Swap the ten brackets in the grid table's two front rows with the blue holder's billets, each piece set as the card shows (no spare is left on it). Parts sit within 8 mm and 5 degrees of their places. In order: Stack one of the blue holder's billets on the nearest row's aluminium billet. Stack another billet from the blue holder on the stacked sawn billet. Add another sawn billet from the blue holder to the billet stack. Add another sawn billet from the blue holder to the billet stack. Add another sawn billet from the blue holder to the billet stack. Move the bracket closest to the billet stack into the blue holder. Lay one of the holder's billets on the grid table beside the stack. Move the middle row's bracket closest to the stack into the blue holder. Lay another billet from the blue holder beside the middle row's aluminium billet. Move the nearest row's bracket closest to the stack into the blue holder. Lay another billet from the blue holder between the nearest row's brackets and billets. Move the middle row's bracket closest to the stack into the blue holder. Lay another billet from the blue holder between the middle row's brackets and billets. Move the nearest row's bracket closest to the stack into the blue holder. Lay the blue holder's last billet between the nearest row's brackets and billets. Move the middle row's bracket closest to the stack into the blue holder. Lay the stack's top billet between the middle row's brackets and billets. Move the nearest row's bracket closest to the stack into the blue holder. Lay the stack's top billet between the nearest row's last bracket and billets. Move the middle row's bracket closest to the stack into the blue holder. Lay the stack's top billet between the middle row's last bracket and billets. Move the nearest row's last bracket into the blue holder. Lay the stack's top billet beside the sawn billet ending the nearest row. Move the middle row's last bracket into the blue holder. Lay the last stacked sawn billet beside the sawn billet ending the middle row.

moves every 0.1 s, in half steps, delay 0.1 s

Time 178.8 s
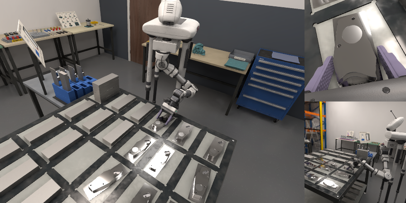C536 R528706474452571449428501569068e599696576

R500500500500500500490
R500500500500500500490
R500498500500500500490
R500484500
R500468500
R500450500
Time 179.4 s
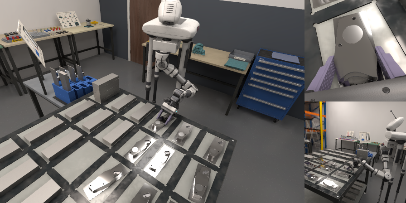C536 R528704474452572449428501569068e600694574

R501444503
R501460503
hold
hold
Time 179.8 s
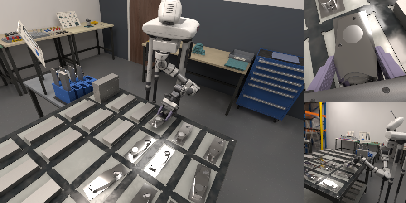C536 R528695474452572449428501569068e602690572

hold
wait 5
R494492506498502499500
R484484513497506498500
R466472525494514494500
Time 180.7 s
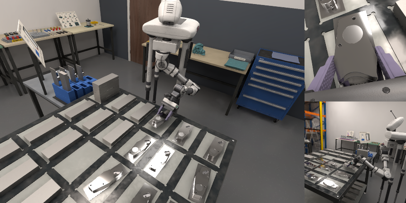C536 R527695475452572449428502570068e602690571

R450460534494520491500
R434450545492524490500
R424444552492528487500
R421440556490532486500
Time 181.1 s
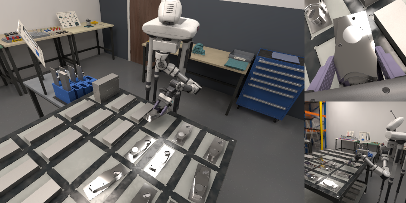C536 R515686482450573454440510580068e603682563

R420440557490532483500e489448430
R420442557490530483500e480442422
R420442557491530484500
R422442558491530484500
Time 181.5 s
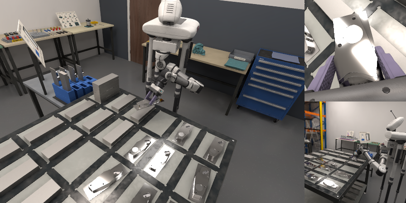C536 R497674494450577460463522590068e600669546

R421444560490530483500
R423446561491528482500
R424446562491528482500
R423448564491528482500
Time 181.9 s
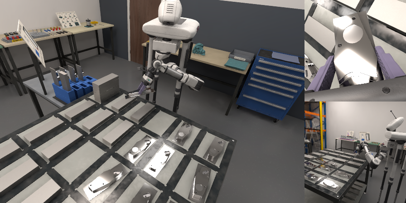C536 R480662507453581466487531594068e588649528

R425450565489528481500
R424450567489528481500
R425452568489526481500
R425454568489526481500e382416464
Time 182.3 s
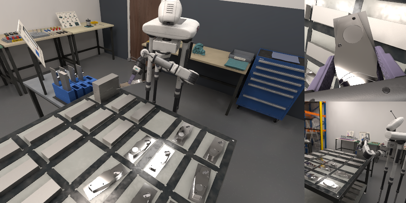C536 R463651521459586470512538592068e566628516

R424458569487526479500
R424462569486526481500
R423466571485526480500
R422468573485528480500
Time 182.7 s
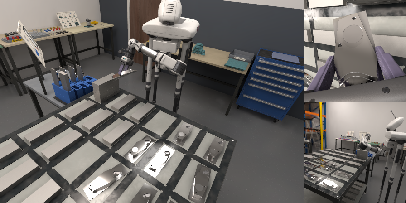C536 R446643536467589469535542583068e539610513

R422474573485528480500e371444524
R422482573485528480500e359476523
R423488571482526480500e361484531
R425498572482526480500
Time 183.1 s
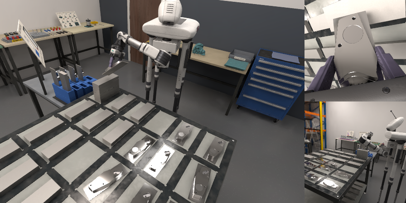C536 R428639552475590465559543569068e509602519

R427506572482528480500
R429514570481528482500
R428522567480528484500
R431526567480530484500
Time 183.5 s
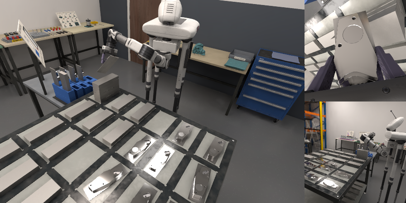C536 R412641567480588457577541549068e486597532

R432528565480530484500
R435532565480530484500e415516568
R435534565481530485500
R435536565480530487500
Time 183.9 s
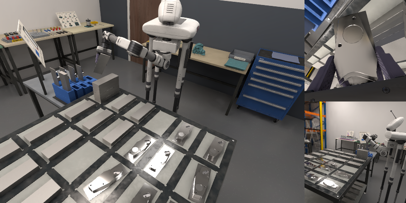C536 R397648581481583448590536524068e467600547

R436536563480530487500
R438536564480530487500
R436538563482532488500
R437540561482532488500
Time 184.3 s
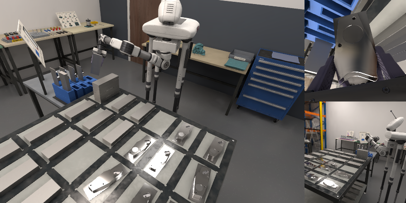C536 R382657595478578441596527499068e453606564

R439540562482532488500
R438540564483534489500
R438540564485534487500
R439540562485534487500
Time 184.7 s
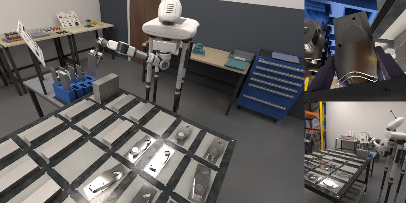C536 R368665609470573438595515473068e445613581

R440540561486534488500
R445534552488530489500
R456528543491524492500
R471518529493518496500
